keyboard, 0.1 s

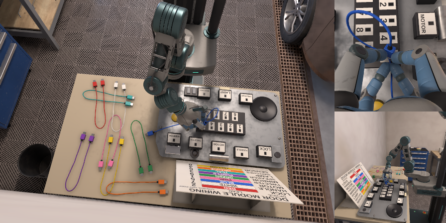R 156 994 350, 58 81 -8, -66 41 -63, 13, tips 0 -21 157, 16 0 153, 0 10 151, -10 0 151. Base. Camera 1074, 1 93 38, 100 -1 0

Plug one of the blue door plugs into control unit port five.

> d2 s2 x13
